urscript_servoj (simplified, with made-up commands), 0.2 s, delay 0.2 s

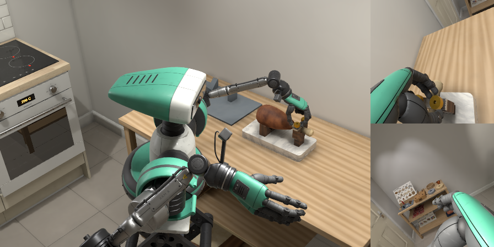R joints 89 123 -33 138 82 -66 119, 347 -399 534, 88 28 -37, 34 -94 8, 96, tips 15 -12 123, 21 106 124, 4 106 125, -13 107 122, -28 104 102. L joints 10 67 9 103 68 -73 2, 485 445 159, -1 1 -100, -99 11 1, 30, tips 16 -25 124, 24 -69 126, 6 -69 125, -10 -41 61, -22 -40 55. Torso joints 304. Base. Camera 213 -1267 1325, -10 82 -56, 100 7 -6
right: servoj([1.5511, 2.1441, -0.5728, 2.4040, 1.4259, -1.1446, 2.0802])
right: rq_move(0)
right: set_thumb([0.015, -0.012, 0.123])
right: set_index([0.021, 0.106, 0.124])
right: set_middle([0.004, 0.106, 0.125])
right: set_ring([-0.013, 0.107, 0.122])
right: set_little([-0.028, 0.104, 0.102])
left: servoj([0.1709, 1.1618, 0.1570, 1.7973, 1.1798, -1.2662, 0.0404])
left: rq_move(176)
left: set_thumb([0.016, -0.025, 0.124])
left: set_index([0.024, -0.069, 0.126])
left: set_middle([0.006, -0.069, 0.125])
left: set_ring([-0.010, -0.041, 0.061])
left: set_little([-0.022, -0.040, 0.055])
set_torso([0.304])
set_base([0.000, 0.000, 0.0000])

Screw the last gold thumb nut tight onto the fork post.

right: servoj([1.5501, 2.1442, -0.5761, 2.4055, 1.4226, -1.1427, 2.0822])
left: servoj([0.3933, 1.0757, -0.1123, 1.9231, 0.6110, -1.6299, 1.0080])
left: rq_move(173)
left: set_thumb([0.015, -0.024, 0.124])
left: set_index([0.024, -0.070, 0.126])
left: set_ring([-0.010, -0.039, 0.064])
left: set_little([-0.021, -0.039, 0.059])
set_base([0.000, 0.000, 0.0006])
